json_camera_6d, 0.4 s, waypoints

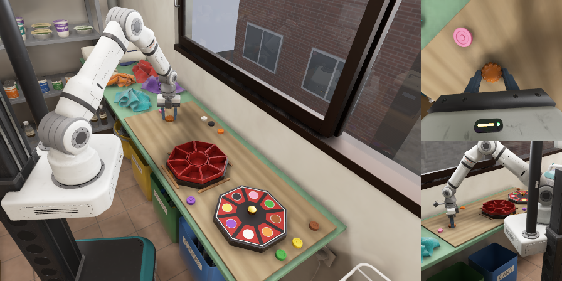R -213 -121 1376, -6 79 61, 100 1 8, 48. Base. Camera 1601, 6 -79 -61
{"arm": {"position": [-0.213, -0.121, 1.376], "rotation": [-0.056, -0.608, 0.792, 0.997, 0.013, 0.080], "gripper": 0.048}, "base": [0.000, 0.000, 0.000]}

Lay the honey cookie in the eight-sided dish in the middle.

{"arm": {"position": [-0.186, -0.134, 1.306], "rotation": [-0.017, -0.607, 0.795, 0.998, 0.037, 0.049], "gripper": 0.046}, "base": [0.000, 0.000, 0.000]}
